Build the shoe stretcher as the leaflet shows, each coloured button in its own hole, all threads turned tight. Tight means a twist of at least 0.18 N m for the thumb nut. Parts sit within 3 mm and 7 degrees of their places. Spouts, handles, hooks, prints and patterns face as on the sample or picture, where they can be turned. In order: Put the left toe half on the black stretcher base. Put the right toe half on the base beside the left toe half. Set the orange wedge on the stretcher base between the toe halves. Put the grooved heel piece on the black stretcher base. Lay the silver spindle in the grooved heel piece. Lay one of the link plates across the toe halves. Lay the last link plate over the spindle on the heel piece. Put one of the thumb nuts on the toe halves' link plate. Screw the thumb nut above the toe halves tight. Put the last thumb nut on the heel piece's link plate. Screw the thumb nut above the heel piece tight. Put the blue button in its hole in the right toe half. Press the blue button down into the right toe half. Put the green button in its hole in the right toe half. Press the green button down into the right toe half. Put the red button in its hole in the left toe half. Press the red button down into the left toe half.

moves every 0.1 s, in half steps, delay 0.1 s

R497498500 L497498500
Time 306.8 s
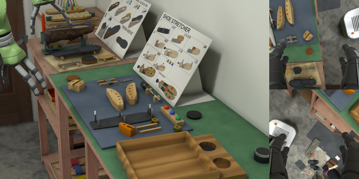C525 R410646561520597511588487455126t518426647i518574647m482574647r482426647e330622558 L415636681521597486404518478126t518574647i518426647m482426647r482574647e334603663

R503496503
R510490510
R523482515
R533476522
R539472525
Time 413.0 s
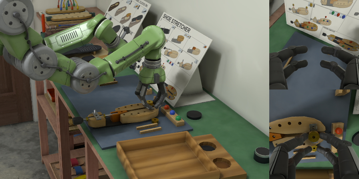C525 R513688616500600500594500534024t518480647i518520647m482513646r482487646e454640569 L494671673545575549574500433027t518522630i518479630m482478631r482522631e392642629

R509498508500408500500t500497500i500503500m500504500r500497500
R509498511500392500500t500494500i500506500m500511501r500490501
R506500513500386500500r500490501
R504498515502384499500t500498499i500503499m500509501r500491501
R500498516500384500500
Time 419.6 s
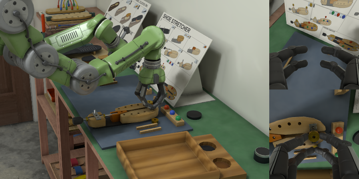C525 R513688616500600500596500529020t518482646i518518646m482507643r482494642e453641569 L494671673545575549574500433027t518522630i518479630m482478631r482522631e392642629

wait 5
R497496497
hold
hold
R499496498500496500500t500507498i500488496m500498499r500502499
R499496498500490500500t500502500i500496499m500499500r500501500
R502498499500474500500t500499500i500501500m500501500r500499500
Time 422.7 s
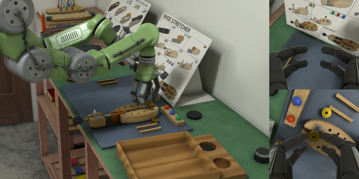C525 R508688622500600500458500409036t518474646i518526647m482526647r482475647e450632570 L494671673545575549574500433027t518522630i518479630m482478631r482522631e392642629

R495498481500384500500
R499498480500384500500
R503498482500384500500
R507498484500382500500
R510498487500384500500
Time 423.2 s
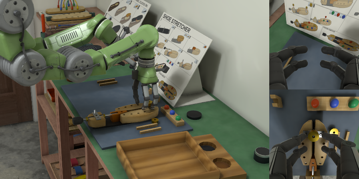C525 R508688618500600500551500414036t518474646i518526647m482526647r482475647e449630568 L494671673545575549574500433027t518522630i518479630m482478631r482522631e392642629

R511500488500384500500
R512498490500392500500
R508498494502432499500
R503498497502474499500
R499500498500496500500
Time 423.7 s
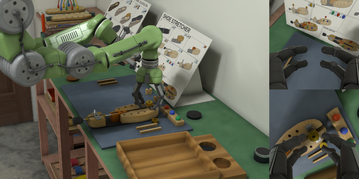C525 R511688616500600500598500481036t518474646i518526647m482526647r482475647e450626567 L494671673545575549574500433027t518522630i518479630m482478631r482522631e392642629

hold
Rt500502500i500497500m500497500r500503500
R496498498500502500500t500504500i500495500m500495500r500506500
R494498499500504500500t500504500i500495500m500495500
R496498501500510500500t500504500i500495500m500495500r500506500
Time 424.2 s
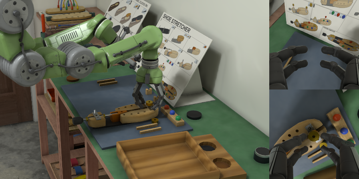C525 R511688616500600500598500479029t518478646i518522647m482522647r482479647e450626567 L494671673545575549574500433027t518522630i518479630m482478631r482522631e392642629

R496498501500516500500t500504500i500495500m500495500
R494498499500532500500t500502500i500499500m500499500r500501500
R491500502500550500500t500502499i500494498m500495498r500505498
R488500504500578500500t500506498i500489496m500490496r500511496
R486498509500602500500t500509496i500484494m500486494r500515494
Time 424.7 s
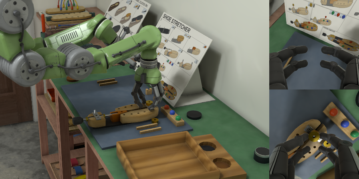C525 R509688616500600500582500443022t518481646i518519646m482515645r482486645e450628567 L494671673545575549574500433027t518522630i518479630m482478631r482522631e392642629

R486498511500612500500i500486495m500489496
R489498514500614500500t500510497i500486495m500493498r500507497
R493498516500616500500i500485495r500504499
R495498517500616500500
R500498516500614500500
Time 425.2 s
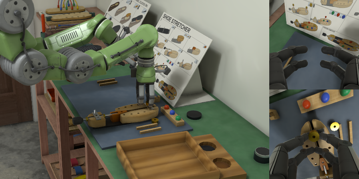C525 R507688620500600500491500400020t518482646i518518646m482507643r482494643e450632569 L494671673545575549574500433027t518522630i518479630m482478631r482522631e392642629

R504498515500614500500
R509498514500614500500
R510498512500616500500t501509497i500487495m500498499r500503499
R512498508499616498500r500502499
R514498504499614498500t501508497i500488496m500499500r500501499
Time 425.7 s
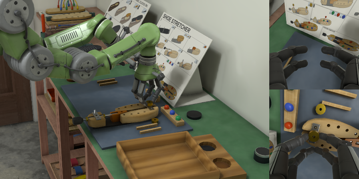C525 R510688624500600500409500459020t518481646i518518646m482507643r482494643e453633573 L494671673545575549574500433027t518522630i518479630m482478631r482522631e392642629

R516498500502614499500r500501500
R516498497502616499500i500489497m500499500
R515498493500616500500
R512498490500614500500t500507497
R510498487500614500500t500507498i500490497m500501500r500500499
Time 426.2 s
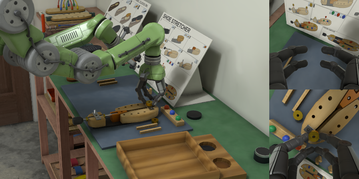C525 R514688624500600500419500559021t519481646i518518647m482508643r482494643e456634574 L494671673545575549574500433027t518522630i518479630m482478631r482522631e392642629

R509498485500616500500t500506498i500491497r500499500
R506498482500616500500
R502498480500614500500t500507498
R498500481500614500500t500509497i500489496m500498499r500502499
R495498481500616500500i500488496m500497499r500503499
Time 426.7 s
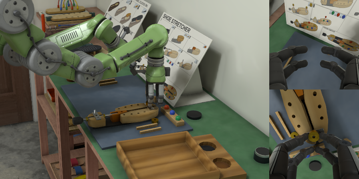C525 R516688620500600500512500599021t518481646i518518647m482509643r482493643e456637572 L494671673545575549574500433027t518522630i518479630m482478631r482522631e392642629

R490498482500614500500m500498499r500502499
R487500485500614500500t500508497m500499500
R484500487500614500500t500507498i501489496r500500501
R484498490500606500500t500506498i501490497m500501501r500499501
R488498494500568500500i501491497
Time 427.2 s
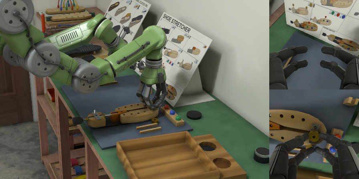C525 R514688616500600500588500548021t518482646i518519647m482508643r482493643e454640569 L494671673545575549574500433027t518522630i518479630m482478631r482522631e392642629

R495498497500526500500t500505498i501492497m500502500r500498500
Rt500503499i501493498m500503501r500497501
Ri501494498m500504501r500496501
Rt500502499i501496499m500502501r500498501
R499498498500496500500t500501500i500498500m500499500r500501500
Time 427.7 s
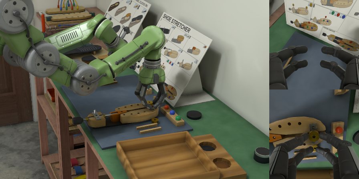C525 R513688616500600500596500529022t518481646i518519647m482512644r482490644e454642569 L494671673545575549574500433027t518522630i518479630m482478631r482522631e392642629

R499498498500490500500t500500499i500501500m500498499r500502499
R501498502500474500500t500499500i500501500m500499499r500501499
R504500502500454500500t500498500i500502500m500501500r500499500
R508498506500424500500t500497500i500502499m500503500r500497500
R510498510500398500500t500494500i500505499m500509501r500491501
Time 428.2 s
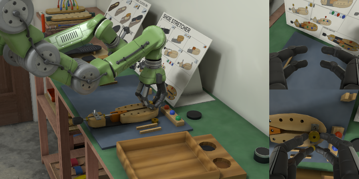C525 R514688617500600500580500560027t518479646i518522647m482511644r482490644e455640569 L494671673545575549574500433027t518522630i518479630m482478631r482522631e392642629

R510498512500386500500m500512502r500487502
R506498513502384499500t500497500m500511502r500487502
R501498514502384499500m500508501
R498498517500384500500m500505501r500495501
R495496517499386498500r500497501
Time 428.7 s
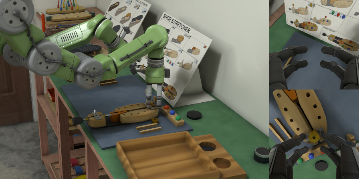C525 R516688621500600500486500599036t518474646i518526646m482524646r482476646e457636572 L494671673545575549574500433027t518522630i518479630m482478631r482522631e392642629

R491498515500384500500
R487498513500384500500
R485498510500384500500
R482498507502384499500
R481500502502384499500
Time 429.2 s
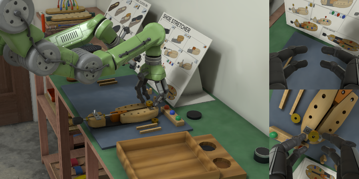C525 R513688624500600500407500536036t518474646i518526646m482525646r482475647e455634574 L494671673545575549574500433027t518522630i518479630m482478631r482522631e392642629

R482498500500384500500
R482498497500384500500
R482498494500384500500
R484498490500384500500
R486500486500384500500
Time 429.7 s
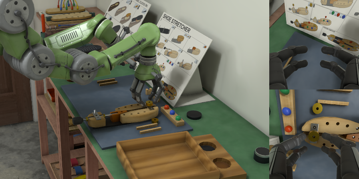C525 R509688624500600500418500443036t518474646i518526646m482525646r482475647e452634572 L494671673545575549574500433027t518522630i518479630m482478631r482522631e392642629

R487500485500384500500
R490498482500384500500
R495498481500384500500
R499500480500384500500
R503498482500384500500
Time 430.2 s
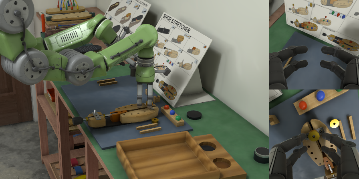C525 R507688619500600500521500402036t518474646i518526646m482525646r482475647e449633568 L494671673545575549574500433027t518522630i518479630m482478631r482522631e392642629

R507498484500384500500
R510498484500384500500
R513498487500384500500
R514498491500392500500e508470501 Le503502500
R509498495502432499500
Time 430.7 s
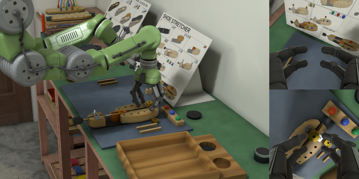C525 R510688616500600500595500469036t518474646i518526646m482525646r482475647e451628567 L494671673545575549574500433027t518522630i518479630m482478631r482522631e392642629

R502498499502474499500
hold
hold
R497500497500502500500t500502500i500498500m500498500r500503500
R497500497500504500500t500504500i500495500m500496500r500505500
R496498498500510500500r500505500
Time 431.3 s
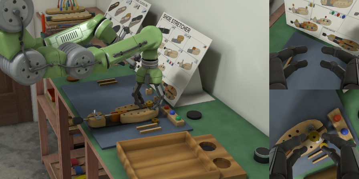C525 R511688616500600500598500480035t518475646i518526646m482525646r482475647e450627567 L494671673545575549574500433027t518522630i518479630m482478631r482522631e392643629

R496498498500516500500t500504500i500496500m500496500r500505500
R494498499500532500500t500504500i500496500m500496500r500504500
R491498502500552500500t500504500i500496500m500496500
R488498507500578500500t500501500i500498500m500498500r500503499
R486498509500602500500t500504499i500493498m500494498r500508497
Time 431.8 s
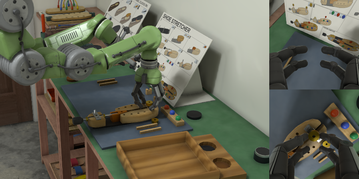C525 R509688616500600500587500450024t518480646i518520647m482519646r482482647e450629567 L494671673545575549574500433027t518522630i518479630m482478631r482522631e392643629

R486500511500612500500t500508497i500487495m500489496r500513495
R489500514500614500500t500509496i500486494m500487495r500513495
R493498516500616500500t500511496i500485495m500489496r500510496
R497498515500616500500m500494498r500506498
R503498516500614500500
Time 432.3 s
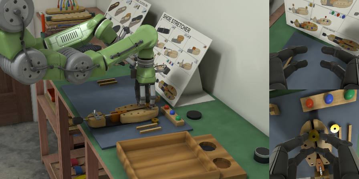C525 R507688620500600500501500400020t518481646i518518646m482508642r482494642e449632569 L494671673545575549574500433027t518522630i518479630m482478631r482522631e392643629

R504498515500614500500r500503499
R507498512500614500500
R510498510500614500500
R513498507500616500500
R514498504500616500500
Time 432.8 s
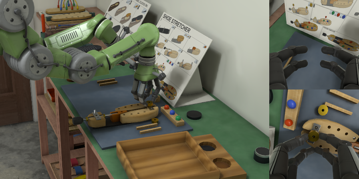C525 R509688624500600500414500449020t518481646i518518646m482508643r482495642e453633573 L494671673545575549574500433027t518522630i518479630m482478631r482522631e392643629

R516498500500616500500
R515498496500614500500
R515498493500614500500
R514498489500614500500
R511498486500616500500
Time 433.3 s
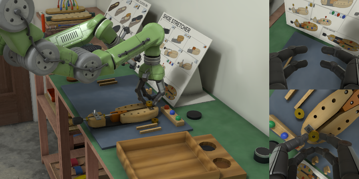C525 R514688624500600500413500550020t518481646i518518646m482508643r482495642e456634573 L494671673545575549574500433027t518522630i518479630m482478631r482522631e392643629

R507498484500616500500
R503498482500614500500
R502498480500614500500
R496498480500616500500
R494498479500616500500
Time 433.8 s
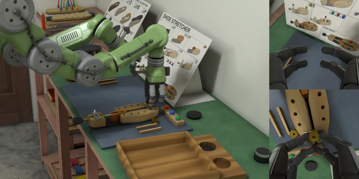C525 R516688620500600500491500600020t518482646i518518646m482508643r482495642e457636572 L495671673545575549574500433027t518522630i518479630m482478631r482522631e392643629

R490498482500614500500
R487498485500614500500
R484498487500614500500
R484498490500608500500
R488498494500568500500
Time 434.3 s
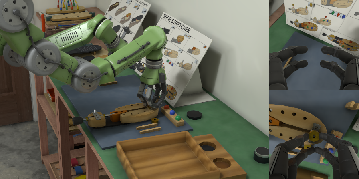C525 R514688616501600500588499548020t518482646i518518646m482508643r482495642e454641569 L494671673545575549574500433027t518522630i518479630m482478631r482522631e392643629

Rt501509497i499486495m500497499
Rt501507498i499488496m500499500r500501500
Rt501504499i499492498m500504502r500496502
Rt500503500i499495499
R497498500500498500500t500501500i500498500m500501500r500499500
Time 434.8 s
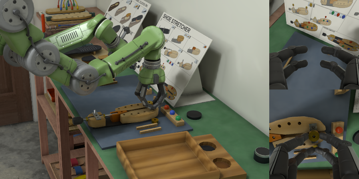C525 R513688616501600500596499529021t519481646i518519647m482509644r482493643e453641568 L495671673545575549574500433027t518522630i518479630m482478631r482522631e392643629

R497498500500492500500t500500499i500500499m500498499r500502499
R501498502500474500500t500499499i500501499m500499498r500501498
R504500502500454500500t500498499i500501499m500501499r500500499
R509498505500424500500t500497500i500502500m500502500r500498500
R510498510500398500500t500494500i500505500m500509501r500491501
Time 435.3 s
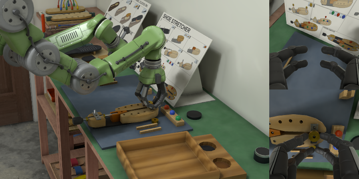C525 R514688616500600500588500547025t519480646i518521646m482509642r482493642e454640569 L494671673545575549574500433027t518522630i518479630m482478631r482522631e392643629

R510496512500386500500i500506500m500512503r500486503
R506498513500384500500i500504500m500512503r500485503
R501498514500384500500t500499501m500509503r500489503
R498498517500384500500r500493502
R495498517500384500500m500503501
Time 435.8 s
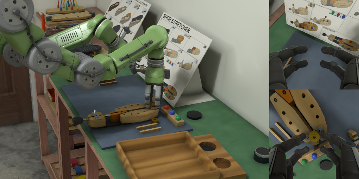C525 R516688620500600500497500600036t519474646i518526647m482523646r482477646e457636572 L494671673545575549574500433027t518522630i518479630m482478631r482522631e392643629

R491496515502384499500
R487498513502384499500
R485498510500384500500m500501500
R482500507500384500500
R483498504500384500500
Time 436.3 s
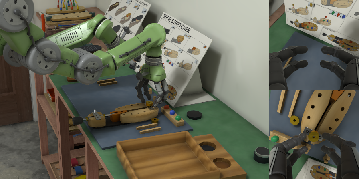C525 R514688624500600500411500545036t519474647i518526647m482525647r482475646e455634573 L494671673545575549574500433027t518522630i518479630m482478631r482522631e392643629

R482498500500384500500
R481498495500384500500
R481500492500384500500
R482498491502384499500
R484498487500384500500
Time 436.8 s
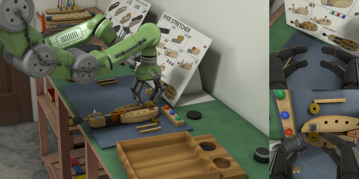C525 R510688624500600500412500453036t519474647i518526647m482526647r482475646e452634572 L494671673545575549574500433027t518522630i518479630m482478631r482522631e392643629

R489498483500384500500
R493498482500384500500
R495500481500384500500
R500500482500384500500
R503498482500384500500
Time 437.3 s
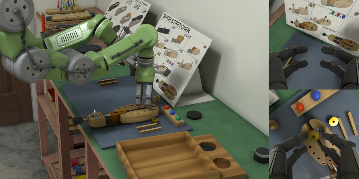C525 R507688620500600500499500400036t519474647i518526647m482526647r482475646e449633569 L494671673545575549574500433027t518522630i518479630m482478631r482522631e392643629

R507496484500384500500
R509500485500384500500
R513498487500384500500
R512498490500392500500
R509498495502432499500
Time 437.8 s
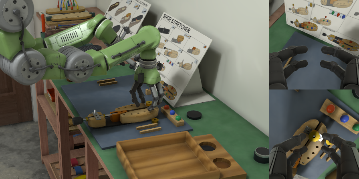C525 R510688616500600500592500461036t519474647i518526647m482526647r482475646e450628567 L494671673545575549574500433027t518522630i518479630m482478631r482522631e392643629

R502498499502474499500
R499498498
hold
Rt500504500i500497500m500497500r500502500
R499498498500504500500t500506500i500495500m500495500r500505500
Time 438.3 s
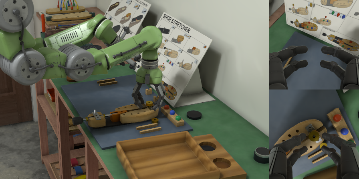C525 R511688616500600501598500481035t519475647i518526647m482525647r482475646e450628567 L494671673545575549574500433027t518522630i518479630m482478631r482522631e392643629

R497498500500506500500t500506500m500495500
R496498498500508500500t500506500i500495500m500495500r500505500
R496500498500514500500i500495500m500495500r500505500
R494500499500532500500t500502500i500499500m500499500r500501500
R491498502500552500500t500505498i500494498m500495498r500505498
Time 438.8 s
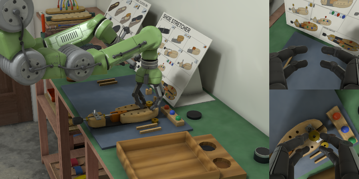C525 R510688616500600501596500471023t519481647i518520647m482519647r482481646e450629567 L494671673545575549574500433027t518522630i518479630m482478631r482522631e392643629

R488498504500576500500t500509496i500489496m500490496r500510496
R486500509500596500500t500512495i500486495m500487495r500513495
R489498512500606500500t500511496
R490498513500610500500t500512496i500485495m500493498r500506498
R493498513500610500500m500497499
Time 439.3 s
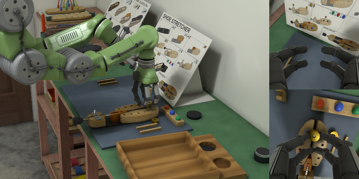C525 R507688619500600500537500407021t518482647i518519646m482507642r482493642e449632568 L494671673545575549574500433027t518522630i518479630m482478631r482522631e392643629

R497498513500610500500t500511496
R500498513500610500500t500510496i500487496m500499500r500501500
R503498513500610500500t500509497i500489497m500501501r500499501
R507498512500610500500i500491497m500502501r500498501
R509498511500610500500t501508497i500492497m500503501r500497501
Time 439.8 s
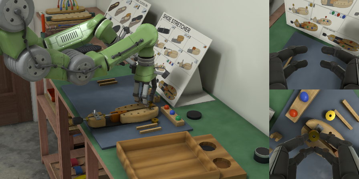C525 R508688623500600500441500419021t518482647i518519646m482508643r482492643e451634571 L494671673545575549574500433027t518522630i518479630m482478631r482522631e392643629

R511498507500610500500t501507498i500493498m500504501r500496501
R512498506500610500500t501506498i500495498m500504501r500496501
R513498503500610500500i500494498m500502501r500498501
R513498500500610500500t500509497i500491497m500499500r500501500
R513500497500610500500t500511496i500488496m500495498r500505498
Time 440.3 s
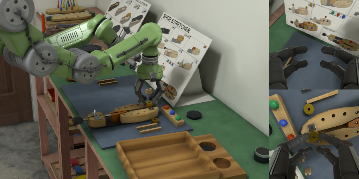C525 R512688624500600500400500507021t518482647i518519646m482511644r482488644e455634573 L495671673545575549574500433027t518522630i518479630m482478631r482522631e392643629

R512500493500610500500t500512496i500487496m500494498r500506498
R512498490502610499500t500511496i500488496m500496498r500504498
R510498487502610499500t500509496i500490497m500500501r500500501
R507498487500610500500t501508497i499492498m500503501r500497501
R506498485500610500500t501506498i499494499m500505502r500495502
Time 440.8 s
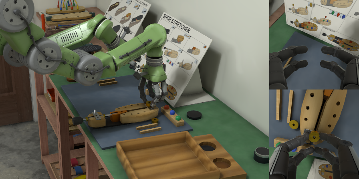C525 R515688622500600500453500588021t518482647i518519646m482508643r482492643e456635573 L494671673545575549574500433027t518522630i518479630m482478631r482522631e392643629

R505498483500610500500i499495498
R499498483500610500500i499494498
R496498483500610500500t500507498i499492497m500500499r500499500
R492498484500610500500t500508497i499490497m500498499r500502499
R489498486500608500500t500509497i499489497m500496499r500504499
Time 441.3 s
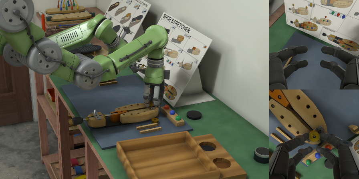C525 R515688618500600500550500587021t518482647i518520646m482511644r482488644e456638570 L494671673545575549574500433027t518522630i518479630m482478631r482522631e392643629

R489498486500602500500t500509497i499487496m500496499r500505499
R491498492500566500500i499488496r500504499
Rt501508497i499489496m500500499r500500499
R499500498500504500500t500506498i499492497m500503501r500496501
Rt500505498i499494498m500505502r500494502
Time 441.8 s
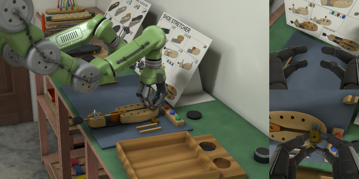C525 R514688616500600500585500553021t518482647i518520646m482508643r482491643e454640569 L494671673545575549574500433027t518522630i518479630m482478631r482522631e392643629

R499498498i499494498m500505502
R497498500500504500500t500507497i499491497m500499500r500501500
R495498497500528500500t501509497i499488496m500496498r500505498
R492498496500550500500t501511496i499485495m500493497r500508497
R492498496500540500500i499485495m500494497
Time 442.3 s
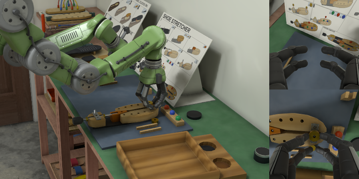C525 R513688616500600500593500536021t518483646i518519646m482508643r482492643e454641569 L495671673545575549574500433027t518522630i518479630m482478631r482522631e392643629

R496498498t500511496i499485495
Rt500510497i499486496m500498500r500501500
Rt500509497i499488496m500500501r500499500
Rt500507498i499491497
R499498498500498500500t500502499i500497499m500500499
R499498498500492500500t500499500i500501500m500500499
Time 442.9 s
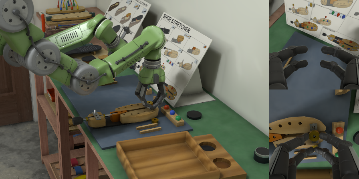C525 R513688616500600500595500530021t518482647i518520646m482507643r482492643e454641569 L494671673545575549574500433027t518522630i518479630m482478631r482522631e392643629

R503500500500476500500i500501500m500501499
R504500502500456500500t500498500i500502500m500502500r500498500
R505498503502440499500t500498500i500502500m500503500r500497500
R507498505502430499500t500494499i500506499m500509501r500491501
R508498506500424500500t500494500i500506500m500513503r500487503
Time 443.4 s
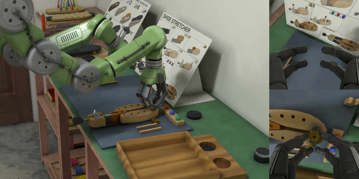C525 R515688617500600500574500567028t518479647i518523646m482511642r482489643e455640569 L494671673545575549574500433027t518522630i518479630m482478631r482522631e392643629

R506498508500428500500i500504500m500513503r500487503
R501498504500456500500i500500501m500510503
Ri500499500m500506502r500494501
R499498498500498500500t501500500r500497501
Rr500498501
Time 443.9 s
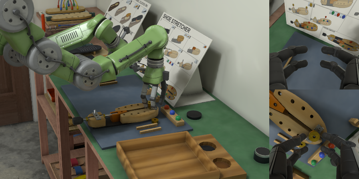C525 R516688618500600500547500588035t518474647i518526646m482525646r482475646e456638570 L494671673545575549574500433027t518522630i518479630m482478631r482522631e392643629

Rt500503500i500497500m500498500r500501501
Rt500509500i500492500m500492500r500508500
Rt500512500i500488500m500488500r500512500
Rt500504499i500495499m500495499r500506499
R499498498t500514493i500479491m500480491r500521491
R499498498500502500500t500527485i500462478m500466479r500535479
